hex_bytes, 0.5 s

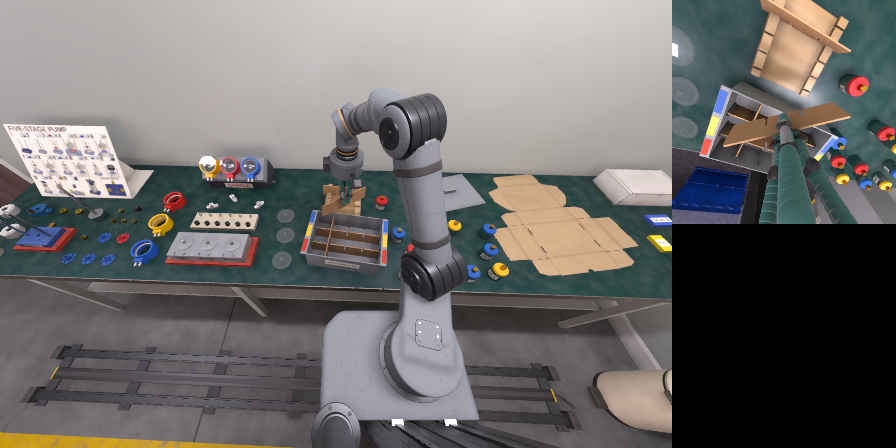R 33 612 545, 0 100 -1, 48 0 88, 8. Base. Head 0 54. Camera 765, 0 81 58, 100 0 0

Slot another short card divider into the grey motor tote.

6D861F81A7F97FD390FF9800800800800800
